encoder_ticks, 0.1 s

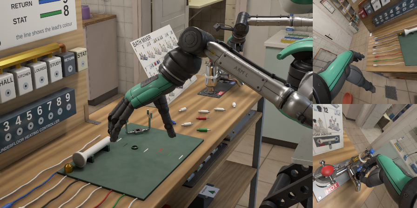R joints 117 82 -115 87 58 -72 71, 499 -595 139, 0 -1 -100, 50 -86 1, 13, tips 16 32 124, 23 60 125, 6 60 125, -10 41 59, -22 40 54. L joints 101 121 -69 130 82 -81 36, 312 494 273, 1 0 -100, -88 -47 -1, 96, tips 15 12 123, 21 -106 124, 4 -106 125, -13 -107 122, -28 -104 102. Torso joints 273. Base. Camera -101 1177 648, 45 -81 -36, -87 -49 0
3374,2977,737,3038,2705,1233,2859,13,16,32,124,23,60,125,6,60,125,-10,41,59,-22,40,54,3196,3430,1262,3524,2984,1125,2463,96,15,12,123,21,-106,124,4,-106,125,-13,-107,122,-28,-104,102,273,0,0,2048

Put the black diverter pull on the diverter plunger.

3374,2978,737,3038,2705,1233,2860,12,16,32,124,24,60,125,6,60,125,-10,41,59,-22,40,54,3196,3430,1263,3524,2984,1125,2463,96,15,12,123,21,-106,124,4,-106,125,-13,-107,122,-28,-104,102,273,0,0,2048
